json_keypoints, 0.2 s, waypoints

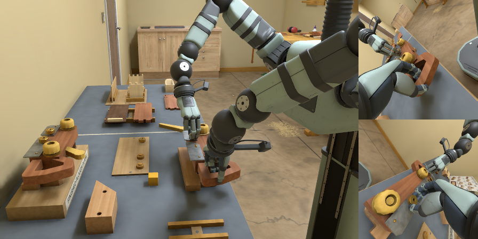R 431 -83 964, 0 0 -100, 0 100 0, 16, tips 11 24 104, 20 54 105, 6 52 105, -8 35 49. L 419 117 936, 0 1 -100, 9 100 1, 18, tips 13 -24 104, 20 -56 105, 6 -53 105, -8 -36 47. Base. Camera 675 746 1357, -22 -90 -37, -97 24 0
{"right": {"points": [430.9, -82.6, 1084.2, 431.2, -101.1, 964.2, 431.4, -64.8, 964.1], "thumb": [11.3, 24.2, 104.3], "index": [20.5, 54.5, 105.2], "middle": [5.6, 51.6, 104.7], "ring": [-8.5, 34.6, 48.8]}, "left": {"points": [419.3, 115.9, 1056.1, 421.1, 135.9, 936.2, 417.7, 97.8, 935.9], "thumb": [12.5, -23.9, 104.5], "index": [20.0, -56.3, 105.3], "middle": [5.7, -53.1, 105.4], "ring": [-8.4, -36.4, 46.6]}, "base": [0.0, 0.0, 0.000]}

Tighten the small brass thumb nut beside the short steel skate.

{"right": {"points": [431.8, -81.1, 1085.6, 422.5, -88.3, 965.7, 440.4, -75.3, 965.6], "thumb": [14.5, 40.8, 99.4], "index": [18.4, 44.9, 102.3], "middle": [5.4, 46.2, 102.5], "ring": [-8.4, 35.1, 47.7]}, "left": {"points": [419.9, 116.4, 1056.2, 420.3, 128.6, 936.2, 417.8, 104.7, 936.2], "thumb": [13.3, -46.5, 96.1], "index": [19.5, -45.6, 102.3], "middle": [5.1, -43.8, 101.5]}, "base": [0.0, -0.1, 0.000]}
